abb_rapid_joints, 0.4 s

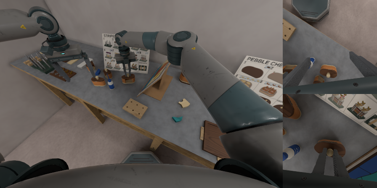R joints 95 -7 -106 50 -76 80 42, 709 107 93, 0 0 -100, 25 -97 0, 20. L joints 117 58 -109 113 -76 88 -113, 536 342 218, 0 0 -100, -26 97 0, 125. Torso joints 741. Base. Head 0 52. Camera 132 3 579, 62 0 -79, 0 -100 0
T_ROB_R: MoveAbsJ [94.7,-7.4,-105.7,50.2,-75.9,80.5,41.5], vmax, fine, tool0;
T_ROB_R: g_MoveTo 20.0;
T_ROB_L: MoveAbsJ [117.0,58.0,-109.3,112.9,-75.6,88.3,-112.6], vmax, fine, tool0;
T_ROB_L: g_MoveTo 124.9;
Set_torso [741.1];
Set_base [0.0,0.0,0.0];
Set_head [0.0,51.7];

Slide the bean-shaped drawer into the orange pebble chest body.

T_ROB_R: MoveAbsJ [93.8,-7.6,-106.1,49.8,-76.4,79.7,41.4], vmax, fine, tool0;
T_ROB_R: g_MoveTo 0.0;
